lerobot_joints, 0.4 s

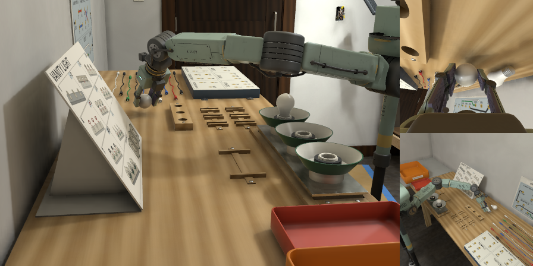R joints -16 103 98 73 58 50 19, 839 -371 901, 14 -62 -77, 94 33 -9, 45. Torso joints 610. Base. Camera 1029 1040 1253, -24 -92 -31, -97 25 1
{"j1.pos": -15.7, "j2.pos": 102.9, "j3.pos": 97.7, "j4.pos": 73.2, "j5.pos": 58.4, "j6.pos": 50.0, "j7.pos": 19.4, "grip.pos": 37, "t1.pos": 609.7, "forward.pos": 0.0, "left.pos": 0.0, "turn_left.pos": 0.0}

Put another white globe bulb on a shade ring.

{"j1.pos": -26.0, "j2.pos": 116.8, "j3.pos": 96.4, "j4.pos": 93.3, "j5.pos": 71.3, "j6.pos": 58.5, "j7.pos": -24.8, "grip.pos": 35, "t1.pos": 610.1, "forward.pos": -0.2, "left.pos": 0.0, "turn_left.pos": 0.0}
